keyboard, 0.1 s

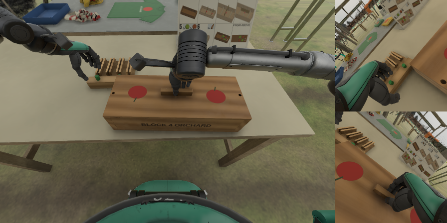R 27 327 309, 0 100 1, 1 -1 100, 11, tips 15 32 124, 21 58 125, 3 58 125, -13 58 121, -28 55 109. L -288 322 396, 0 100 0, -31 0 -95, 56, tips 15 -11 124, 21 -82 125, 4 -82 125, -13 -83 122, -28 -85 109. Base. Head 0 49. Camera 451, 0 83 55, 100 0 0

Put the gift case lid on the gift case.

R> x11 L> z12 thumb 0 6 1 index 0 -6 1 middle 0 -6 1 ring 0 8 -3 little 1 3 0
